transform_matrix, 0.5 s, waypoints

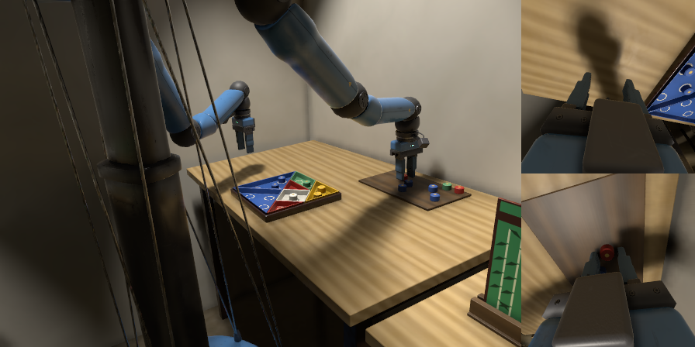R 639 -367 30, 0 0 -100, 84 -55 1, 35. L 542 219 108, 0 0 -100, -43 -90 0, 60. Base. Camera -586 -640 485, 77 55 -33, 55 -83 -9
right matrix: 0.546 0.837 0.004 0.639 0.837 -0.546 -0.003 -0.367 0.000 0.005 -1.000 0.030; gripper: 0.035
left matrix: 0.905 -0.425 0.003 0.542 -0.425 -0.905 0.001 0.219 0.002 -0.002 -1.000 0.108; gripper: 0.060
base: 0.000 0.000 0.000

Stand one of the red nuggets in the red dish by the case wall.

right matrix: 0.547 0.837 0.004 0.639 0.837 -0.547 -0.002 -0.367 0.000 0.004 -1.000 0.040; gripper: 0.023
